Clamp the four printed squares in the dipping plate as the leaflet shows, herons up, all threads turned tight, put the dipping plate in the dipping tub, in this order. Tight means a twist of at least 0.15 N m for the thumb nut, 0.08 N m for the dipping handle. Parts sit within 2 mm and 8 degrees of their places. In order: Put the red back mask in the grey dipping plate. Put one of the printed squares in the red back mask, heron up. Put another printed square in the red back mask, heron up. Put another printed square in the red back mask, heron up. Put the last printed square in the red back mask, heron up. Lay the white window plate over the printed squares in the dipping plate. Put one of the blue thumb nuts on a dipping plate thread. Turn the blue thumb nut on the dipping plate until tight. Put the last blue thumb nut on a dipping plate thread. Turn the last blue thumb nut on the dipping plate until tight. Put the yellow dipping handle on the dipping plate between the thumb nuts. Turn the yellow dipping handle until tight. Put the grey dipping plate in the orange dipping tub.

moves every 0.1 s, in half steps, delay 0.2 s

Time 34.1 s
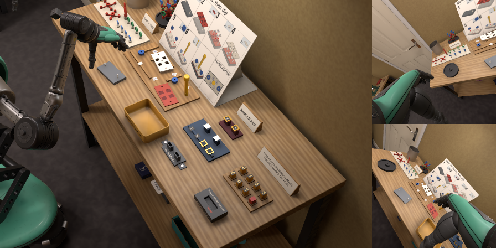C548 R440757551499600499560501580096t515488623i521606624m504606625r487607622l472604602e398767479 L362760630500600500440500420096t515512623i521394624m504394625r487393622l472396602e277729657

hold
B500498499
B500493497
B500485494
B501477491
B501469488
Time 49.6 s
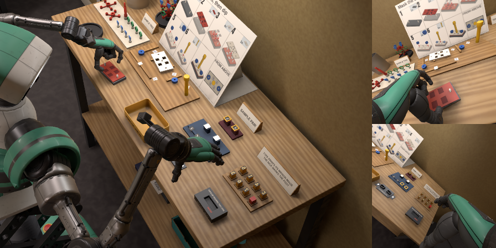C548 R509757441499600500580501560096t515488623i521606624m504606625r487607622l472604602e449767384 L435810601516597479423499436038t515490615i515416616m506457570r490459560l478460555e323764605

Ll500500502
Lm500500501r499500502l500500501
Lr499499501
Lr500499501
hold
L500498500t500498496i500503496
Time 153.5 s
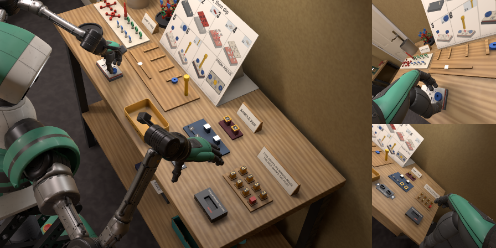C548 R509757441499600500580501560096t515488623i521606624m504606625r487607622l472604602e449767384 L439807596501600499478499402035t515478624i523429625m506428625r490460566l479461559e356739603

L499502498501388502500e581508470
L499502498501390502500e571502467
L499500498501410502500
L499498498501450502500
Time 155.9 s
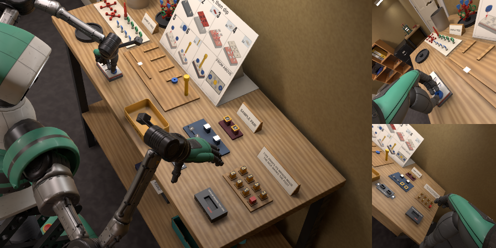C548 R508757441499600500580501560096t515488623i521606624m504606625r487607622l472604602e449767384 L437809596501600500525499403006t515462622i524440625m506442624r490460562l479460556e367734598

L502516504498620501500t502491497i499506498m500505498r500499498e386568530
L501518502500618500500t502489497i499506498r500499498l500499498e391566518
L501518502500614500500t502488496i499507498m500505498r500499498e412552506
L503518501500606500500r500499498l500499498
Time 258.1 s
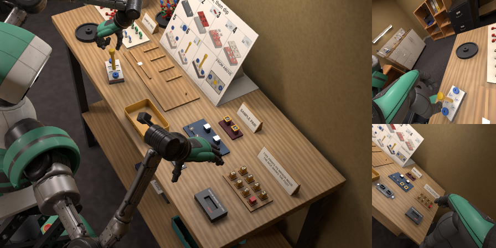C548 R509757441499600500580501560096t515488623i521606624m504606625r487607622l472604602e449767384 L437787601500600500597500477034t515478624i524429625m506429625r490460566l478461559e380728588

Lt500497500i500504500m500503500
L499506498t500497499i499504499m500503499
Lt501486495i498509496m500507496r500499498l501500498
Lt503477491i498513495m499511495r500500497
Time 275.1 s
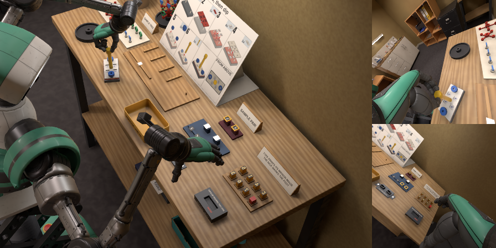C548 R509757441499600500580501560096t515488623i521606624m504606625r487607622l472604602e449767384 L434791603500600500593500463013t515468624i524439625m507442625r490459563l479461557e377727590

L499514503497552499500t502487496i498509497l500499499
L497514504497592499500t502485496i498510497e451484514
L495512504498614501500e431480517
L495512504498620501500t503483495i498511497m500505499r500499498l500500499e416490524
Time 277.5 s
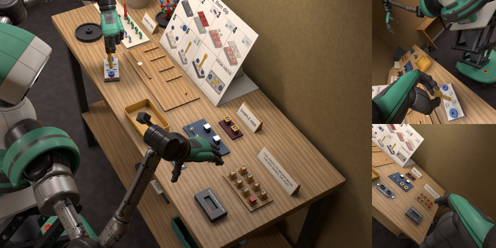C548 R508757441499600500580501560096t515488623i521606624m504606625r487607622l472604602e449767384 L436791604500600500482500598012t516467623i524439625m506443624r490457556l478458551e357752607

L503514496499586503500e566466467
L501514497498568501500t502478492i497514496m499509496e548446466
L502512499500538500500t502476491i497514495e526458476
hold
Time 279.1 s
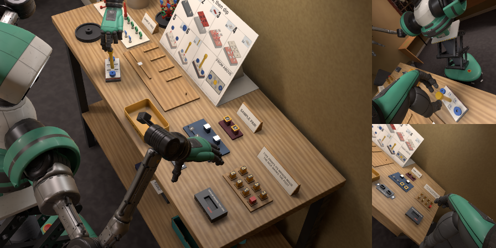C548 R509757442499600500580501560096t515488623i521606624m504606625r487607622l472604602e449767384 L436788604499600500501500600031t515476624i524429626m506431625r490458560l478460553e363742603

L496498502502386499500r500500502e389500499
L495498504504388498500r500500502
L496498502503388496500l500500501e416494487
L496500500503394496500r500500502
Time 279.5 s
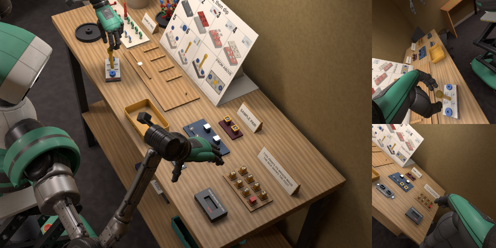C548 R509757441499600500580501560096t515488623i521606624m504606625r487607622l472604602e449767384 L435787605498600500429499570035t515478624i524429626m506429625r490460564l479461559e341743605

L497498499501400497500e454504491
L497498499502402499500e479512499
L497498499502400499500e500514504
L499500498502398499500
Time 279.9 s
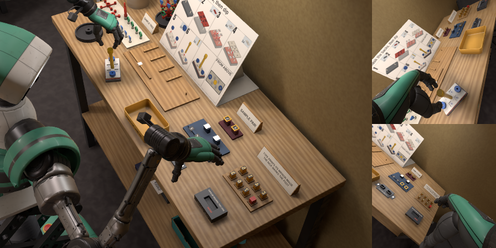C548 R509757441499600500580501560096t515488623i521606624m504606625r487607622l472604602e449767384 L434787605499600500400499503035t515478624i524429626m506429625r490460566l479461560e327743603

L499498498502394499500
L500498496502390499500
L499498494503386501500
L500500496503386501500e600446486
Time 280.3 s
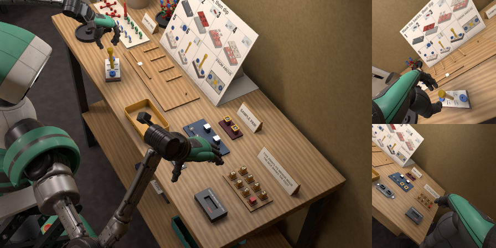C548 R509757441499600500580501560096t515488623i521606624m504606625r487607622l472604602e449767384 L434787605500600499423499437035t515478624i524429626m506429625r490460566l479461560e330742603

L500500496501386502500e610446475
L500500496501388502500e608452467
L499500494502388504500
L500500496502386504500e598486469
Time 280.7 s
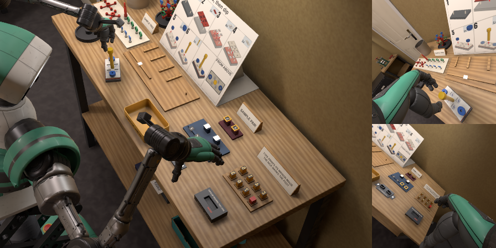C548 R509757441499600500580501560096t515488623i521606624m504606625r487607622l472604602e449767384 L434787604501600500491500400035t515478624i524429626m506428625r490460566l479461560e349732601

L502502495499386503500e589488464
L502502495499388503500e581490461
L503502496501388502500e567496464
L504498498503408501500
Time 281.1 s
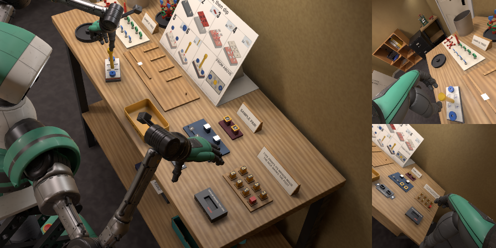C548 R509757441499600500580501560096t515488623i521606624m504606625r487607622l472604602e448767384 L434787604500600500565500424035t515478624i524429626m506428625r490460566l479461560e368727594

L502498499500450500500e525504488
hold
hold
hold
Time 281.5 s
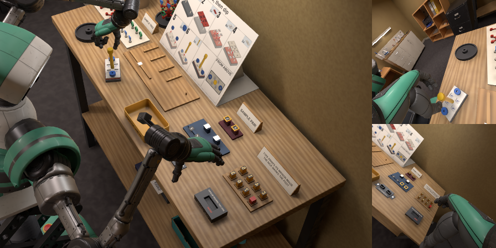C548 R509757441499600500580501560096t515488623i521606624m504606625r487607622l472604602e449767384 L435787603499600500597500476035t515478624i524429626m506428625r490460566l479461560e378727589

hold
L503510501502500499500t500498500i500503500m500502500
L504518500t500492500i500509500m500508500
L503522501t500488500i500511500m500512500
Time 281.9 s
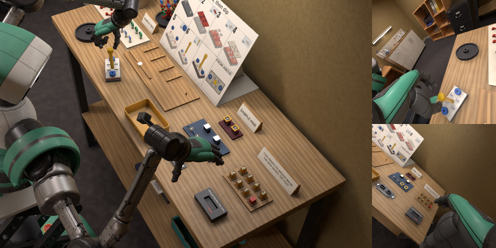C548 R509757441499600500580501560096t515488623i521606624m504606625r487607622l472604602e449767384 L434787603500600500597500476035t515478624i524429626m506428625r490460566l479461560e378727589

L500520500i500506500m500505500
L500514500t500496500i500504500m500505500
Lt501496499i499504499m500502499
Lt502493497i499506498m500504498r500499498l500500498
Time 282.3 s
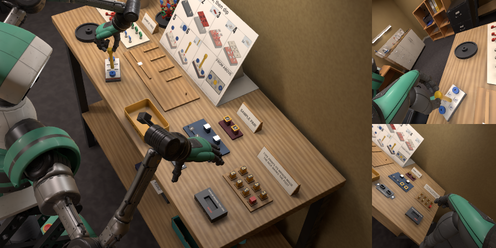C548 R509757441499600500580501560096t515488623i521606624m504606625r487607622l472604602e449767384 L435791603500600500597500477016t515469625i524438626m506438625r490460566l479461560e379729589

Lt502489497i499509498m500505498r500500497l501500497
Lt502488497i499509498m500505499
L498502501t502487497r500500497l501499498
L498506501t502486496i498510497l500499498
L500512500500508500500t502485495m500504498r500500497
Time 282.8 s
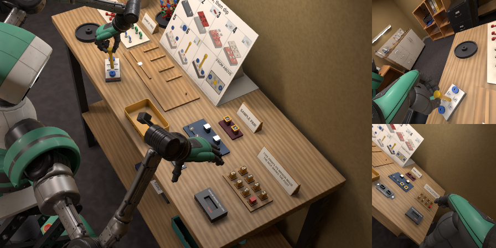C548 R509757441499600500580501560096t515488623i521606624m504606625r487607622l472604602e449767384 L435792603500600500597500477013t514469624i524439626m506442625r491460563l479461557e379729589

L498512501498546501500t503484495i498510496m500505498r500500497l500500498
L496510502498588501500m499504498l500499498e462480509
L495510504498612501500t503486496i498510497r499499498l500499498e442472512
L495508504498618501500t503485496r499499498l500499498e427478519
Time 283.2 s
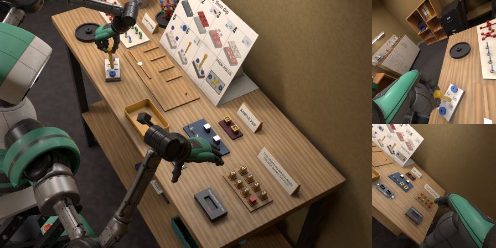C548 R509757441499600500580501560096t515488623i521606624m504606625r487607622l472604602e449767384 L435792603500600500591500458012t514469624i524439626m507443624r491460560l479460554e378728590

L495508504498618501500t503483495i498511497e414496529
L495510504498618501500r500499498l500499498e402528546
L496510506499618503500t502484495e392554553
L496508506499618503500t502485495r500499499e384562546
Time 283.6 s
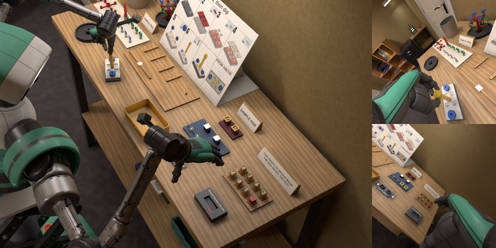C548 R509757441499600500580501560096t515488623i521606624m504606625r487607622l472604602e448767383 L434792603500600500531500405012t515468624i525439626m505444624r490459557l478459552e364724594

L498510505498618501500t502486496m501502500r500498499e387578538
L498510505498618501500i497510497m501501500
L498510505498616501500t502487497
L498510505499614503500t502489497
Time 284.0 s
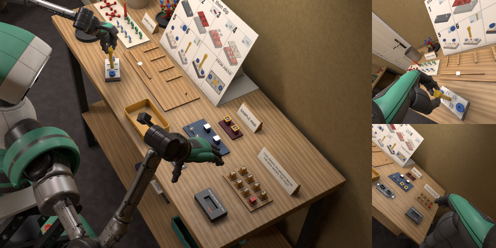C548 R509757441499600500580501560096t515488623i521606624m504606625r487607622l472604602e448767384 L434792604500600500451500413012t515468624i525439626m506444624r490457556l478458551e342736603

L500512504499610503500i498510497m500501500
L500512504498606501500t501491498i498509497m499500500
L499512503498602501500
L501512502498602501500t501492498e523526511
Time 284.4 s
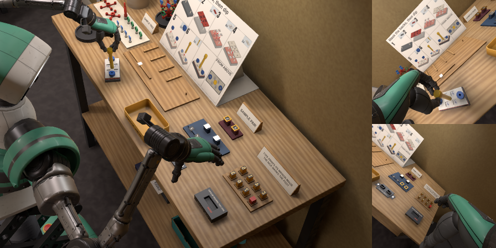C548 R509757441499600500580501560096t515488623i521606624m504606625r487607622l472604602e448767383 L435792605499600501404500473012t516468624i524438626m506443624r490457556l478458551e328747604

L501512502496606502500t501492498m501500500e545522516
L501512502496612502500t501491498i498510497m501501500
L500512500496616502500t501490497i498511497
L501512497496618502500m500502499
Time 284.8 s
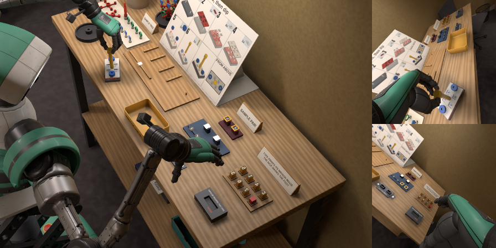C548 R509757441499600500580501560096t515488623i521606624m504606625r487607622l472604602e449767384 L435792605500600501415499553013t515468624i524438626m506443624r490457556l478458551e335752607

L500512496498620501500e607502498
L500512496498620501500e617498489
L498512496499618503500t502488497i498511497e610492479
L498512496499618503500t503487496i498512496e604494473
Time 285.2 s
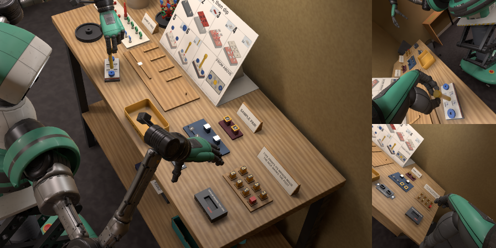C548 R509757441499600500580501560096t515488623i521606624m504606625r487607622l472604602e449767384 L436792604501600501471499596012t514468624i524439626m506443624r490457556l478458551e351753607

L497512495499614503500e591482468
L497512495497602504500i498511496e572452459
Re503502501 L498510496499592503500t503485496e558426450
L497508499499568503500t503482495i498511496m500501500e539438457
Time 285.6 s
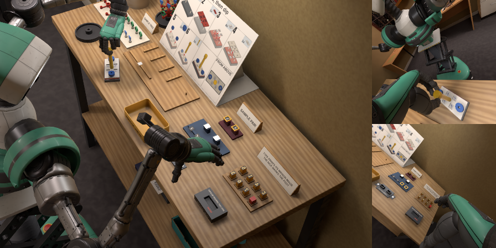C548 R509757441499600500580501560096t515488623i521606624m504606625r487607622l472604602e449767384 L436792603501600501549499587012t514469624i524440626m506444623r490457556l478458551e371750602

L498508501499534503500t503480494e521474479
Lt503481494i497512496e506496495
L498508501500502500500t503483495
hold
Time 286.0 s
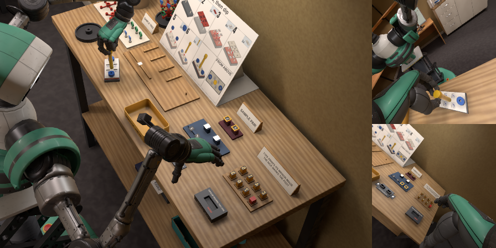C548 R509757441499600500580501560096t515488623i521606624m504606625r487607622l472604602e449767384 L435792603500600500578500563012t514468624i525439626m506444624r490457556l478458551e379739595

hold
Lt504485496i498511497m500501500
L500504500t502492498i499506498
L500496500t499500500i500501500m500501500e504490494
L500486500t500501500i500499500m500499500e507476486
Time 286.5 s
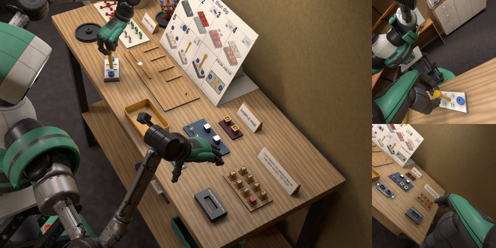C548 R509757441499600500580501560096t515488623i521606624m504606625r487607622l472604602e449767384 L435792603500600501578499562012t514468624i524439626m506444624r490457556l478458551e379739595

L500472500t500501500i500498500m500498500e506466480
L500470500500478500500t500501500m500497500e493484494
L501484502502438499500t500503500i500496500m500495500r500501501l500500501e473520526
L501500506502408499500t501508500i500491500m500489501r500502504l500502504e445544548
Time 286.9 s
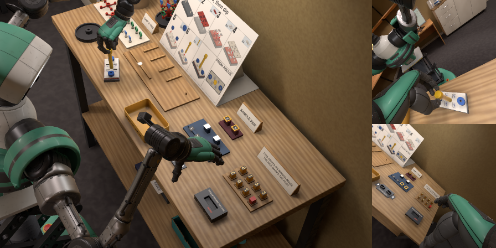C548 R509757442499600500580501560096t515488623i521606624m504606625r487607622l472604602e449767384 L435790603500600500578500562015t514470624i524438626m506443624r490457556l478458551e380735592

L499502512500396500500m500489501l500501503
L497500508500392500500m500492501r500501506l500501504e414526543
L499498503501392497500l500500503e399526539
L498498501503392496500r500500504l500500503
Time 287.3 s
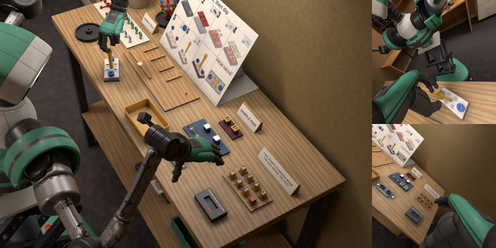C548 R509757442499600500580501560096t515488623i521606624m504606625r487607622l472604602e449767384 L436788604499600501534499594031t514477624i524430626m506432625r490459559l478459554e371740599

L497498504501394497500m500499500
L498496505501394497500r500500502l501500502
L497498504502392499500r500501502l501501502e402500500
L496500502502392499500
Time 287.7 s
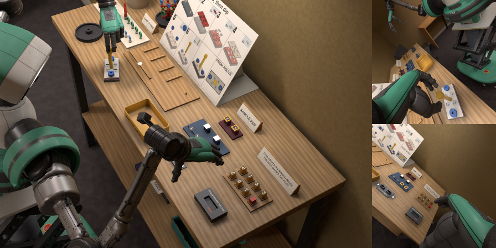C548 R509757441499600500580501560096t515488623i521606624m504606625r487607622l472604602e449767384 L435788605499600501460499592035t514478624i524428626m506429625r490459564l478460557e351743605

L496498500503394496500
L496498500503396496500
L497496499503400496500
L497498499501402497500e479510497
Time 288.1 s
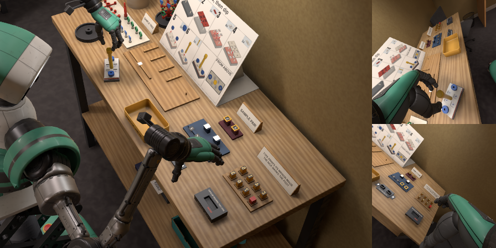C548 R509757441499600500580501560096t515488623i521606624m504606625r487607622l472604602e449767384 L435788605499600501408499540035t514478624i524428626m506428625r490460566l479460559e332744604

L497498499502400499500
L497500499502398499500e520496504
L499496498502396499500
L499498498502406499500
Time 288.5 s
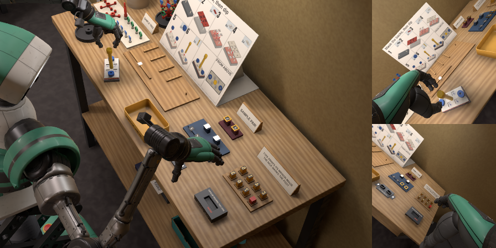C548 R509757441499600500580501560096t515488623i521606624m504606625r487607622l472604602e449767384 L434788605499600500404499471035t514478624i524428626m506428625r490460566l479461559e326744603

L499498498502442499500
hold
hold
hold
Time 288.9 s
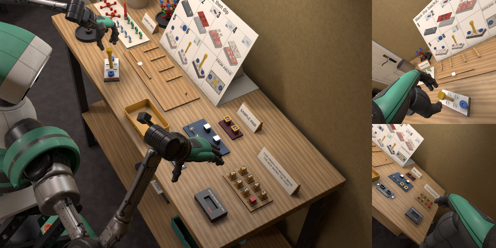C548 R509757441499600500580501560096t515488623i521606624m504606625r487607622l472604602e449767384 L434788605500600500438501422035t514478624i524428626m506428625r490460566l479461559e334740603

L500500500
hold
L502502499t501496500i500506499m500504500
L503508496t501490500i500507499m500510500
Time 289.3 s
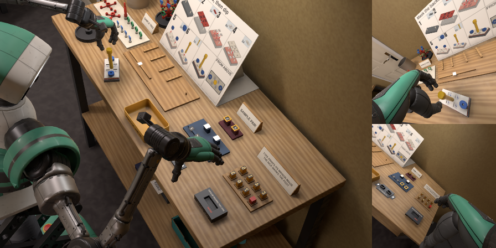C548 R509757441499600500580501560096t515488623i521606624m504606625r487607622l472604602e449767384 L433788605500600500439500421035t514478624i524428626m506428625r490460566l479461559e334739603

L504514494t500488500i499507500m500512500
L503520496t500496500i499505500m500506500
L501520497t500497500i500505500m500503500
Lt500497499i500502499m500502499
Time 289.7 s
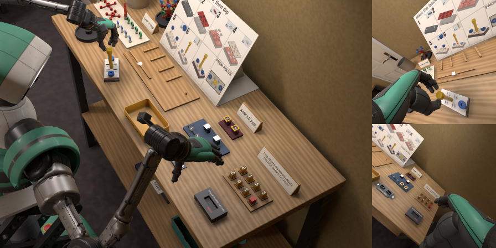C548 R509757441499600500580501560096t515488623i521606624m504606625r487607622l472604602e449767384 L434789604500600500439500421019t515470624i524435625m506437626r490460566l479461559e335740604

L498506501t501492498i500503499m500504498r500500498l500500499
Lt501490497i499504499m500506498r500500497l500500498
Lt501490497i499505499l500500497
Lt501489497m500506498r500500497
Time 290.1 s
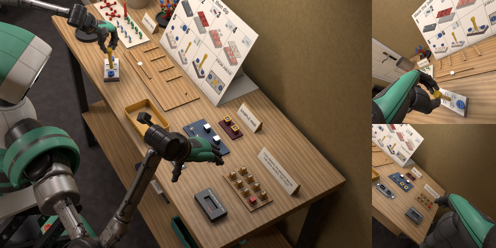C548 R509757441499600500580501560096t515488623i521606624m504606625r487607622l472604602e449767384 L434792604500600500439500421015t515468624i524437625m506440625r490460566l479461559e335740604

L500504500t501488496i499506498r500499498l501499498
L500508500t501487496m500507497r500499498
L500514500498510501500t502486496i499507498r500499498l500499499
L501514502498542501500t502484495m500507497l500500499
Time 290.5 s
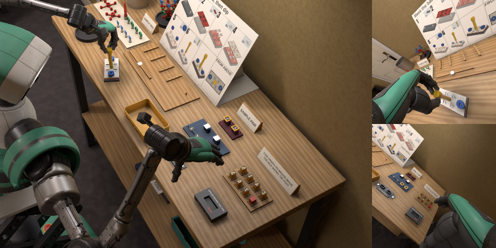C548 R509757441499600500580501560096t515488623i521606624m504606625r487607622l472604602e449767384 L434792604500600501439501421014t515468624i524438625m506440625r490459562l479460555e335740604

L501514502499574503500t502483495i499507498m500508497r499499498l500500499
L502514504499590503500t502482494i498508498l500500499
L502514504497594504500e471528500
L503514501496594502500t500480493i498509497m499508497r500499499l500500499e487520502
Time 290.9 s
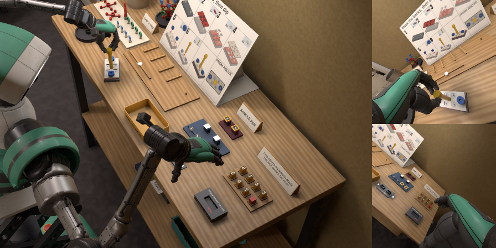C548 R508757441499600500580501560096t515488623i521606624m504606625r487607622l472604602e449767384 L434792604500600501416500446013t516468624i524438625m506441625r490458560l479459554e331744604

L504514500496594502500t498479493i499510497r500499498e504514505
L504514500498594501500t496478492i499511496l501500499e521512508
L503514501498584501500t495477492i499513496l501499499e533508509
L502514499497552499500t493477491m501506497r500500499l500499499
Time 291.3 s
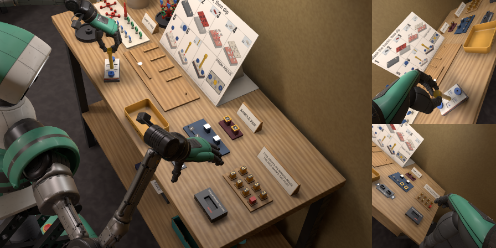C548 R508757441499600500580501560096t515488623i521606624m504606625r487607622l472604602e449767384 L435792604499600501400499509011t521467624i524437625m505444624r490458558l478459553e328749605

L502512499
Lt491479492m501505498r500499499l500500499
Lt489480492
L499512498499502503500t489481493i497513496m500504499
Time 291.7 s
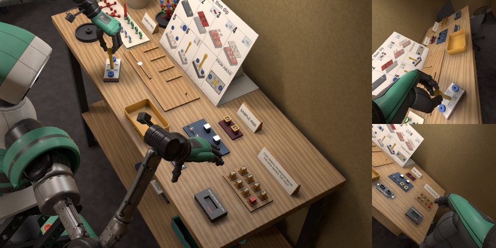C548 R509757441499600500580501560096t515488623i521606624m504606625r487607622l472604602e449767384 L436792604501600500407501538011t522466624i525437626m506444624r490457557l478458552e332749606

Lt489482493i497512496m500503499r500500499
Lt489483493
L499510498t493489497i499508498m500502500
L499504498t500497499i500502499m500501500r500500501
L497500499t506501500i500499500m500499500
L497498499t506501500i500498500m500497500
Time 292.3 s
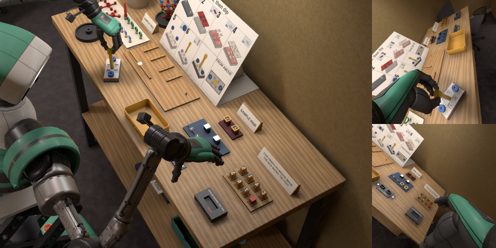C548 R509757441499600500580501560096t515488623i521606624m504606625r487607622l472604602e449767384 L436792604501600500407501538011t514467624i524437626m506445623r490457556l478458551e332749606

Lt504501500i500498500m500497500
L500494500t502502500i500498500m500496501
Lt500507500i500494500m500491501r500501502l500501501
L500494500t497510500i500492500m500487501r500500503l501503503
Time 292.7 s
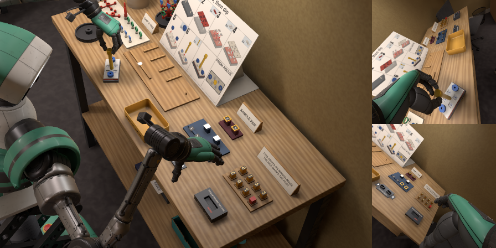C548 R509757441499600500580501560096t515488623i521606624m504606625r487607622l472604602e449767384 L435792604500600500408500538016t520469624i524434626m506442623r490457557l478458551e332749606

Lt496508500i500494500m501489501r500502505l501502505
Li500498500r500500504
Lt498502500m500497500r500502504
Lr500502503l500500502
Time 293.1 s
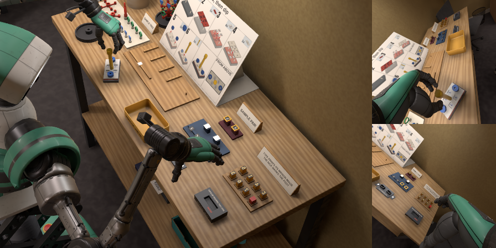C548 R509757441499600500580501560096t515488623i521606624m504606625r487607622l472604602e449767384 L435791604500600500408500538035t518478624i524427626m506430625r490458560l479461554e332749606

Lt499500500m500499500r500501503
L500502500t499496500i500505499m500504500l500500503
L500508496t499495500i500506499
L501514493i500505500m500504500
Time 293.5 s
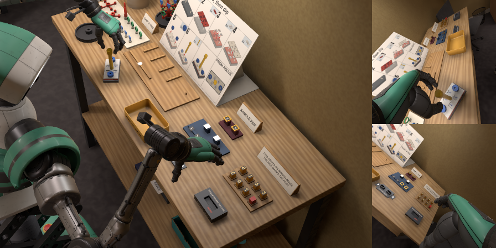C548 R509757441499600500580501560096t515488623i521606624m504606625r487607622l472604602e449767384 L435791604500600500408500538038t516480624i524427626m506427625r490460565l478461558e332749606

L499520494t500496500i500503500m500504500
L499520498t500496500i500504500m500504500
L500516500t500496500i500504500m500504500
L500510500t500496500i500504500m500504500
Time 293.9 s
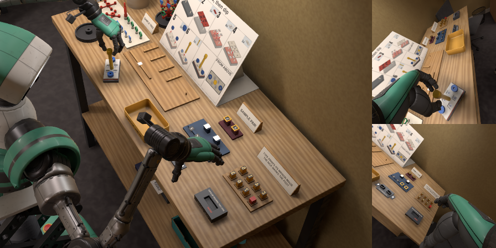C548 R509757441499600500580501560096t515488623i521606624m504606625r487607622l472604602e449767384 L435794603500600500408500538027t515475624i524433625m506432625r490460566l478461560e332750606

Lt500496500i500504500m500504500
Lt500496500i500504500m500504500
Lt500498500i500504500m500504500
Lt500501500i500505500m500504500
